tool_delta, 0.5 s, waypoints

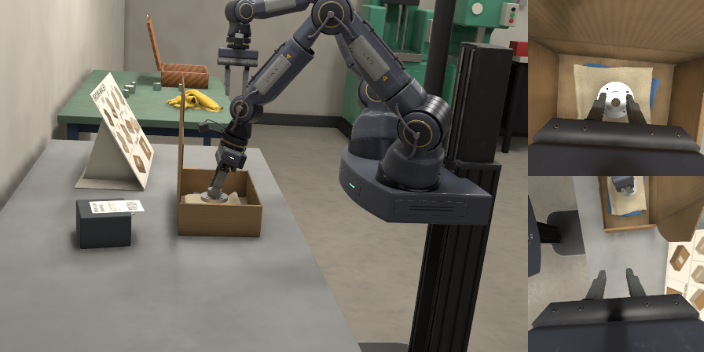R -56 310 1865, 2 99 -14, -99 0 -13, 36. L -87 523 1607, -31 95 -5, -13 0 99, 35. Base. Camera 1392, 2 28 96, 100 -8 0

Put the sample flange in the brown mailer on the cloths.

R500500500 L490500527500500500490
